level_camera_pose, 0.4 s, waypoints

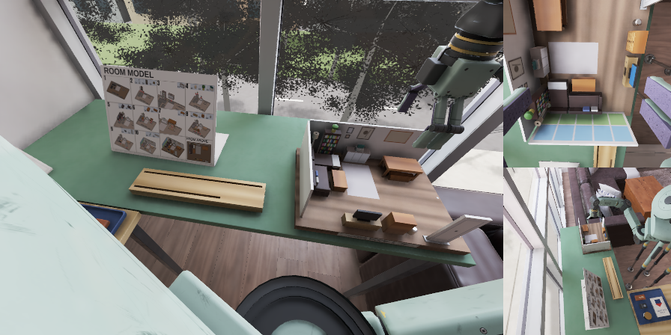R 354 254 347, 1 100 1, -16 1 -99, 120. Base. Head 34 48. Camera 514, 0 74 67, 100 0 0
R588564337501600501484501401120 B500500500 E500500

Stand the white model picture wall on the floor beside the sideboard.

R588563336500600500484500401120 E499500
